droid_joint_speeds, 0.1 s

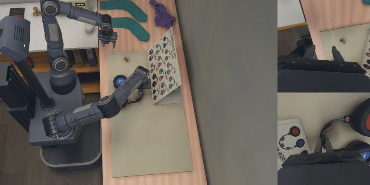R joints -12 65 29 67 -48 71 -33, 540 44 42, 1 0 -100, -100 8 -1, 12. L joints 25 5 13 113 -24 60 -105, 358 331 143, 0 0 -100, 97 -26 0, 58. Torso joints 459. Base. Camera 441 -787 1706, 4 44 -90, 100 -8 1

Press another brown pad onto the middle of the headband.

[-0.03, -0.11, 0.03, -0.02, 0.06, 0.12, -0.03, 0.94, 0.00, -0.01, 0.00, 0.01, 0.00, 0.00, 0.00, 0.48, 0.000, 0.000, 0.000, 0.00]
